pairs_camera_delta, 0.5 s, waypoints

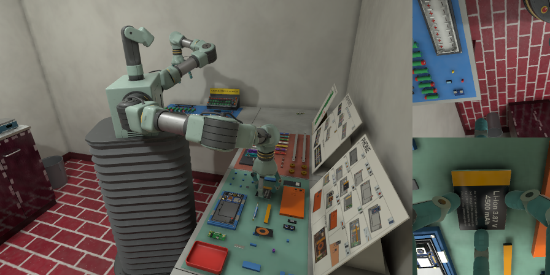R 229 210 1004, 6 91 42, 55 32 -77, 52, tips 0 -34 146, 32 19 147, -26 15 147. L -171 -383 1646, 6 91 41, 4 41 -91, 142, tips 0 82 147, 71 -41 147, -71 -41 147. Base. Camera 1450, -6 -91 -42

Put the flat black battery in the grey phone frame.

R: position x=+0 y=+0 z=+0 grip=-16 thumb thumb_x=+0 thumb_y=+7 thumb_z=-1 index index_x=-9 index_y=-5 index_z=-2 middle middle_x=+6 middle_y=-4 middle_z=-2 | L: position x=+0 y=+0 z=+0 rotation rx=+0.1 ry=+0.0 rz=+0.0 | base forward=+0 left=+0 turn_left=+0.0
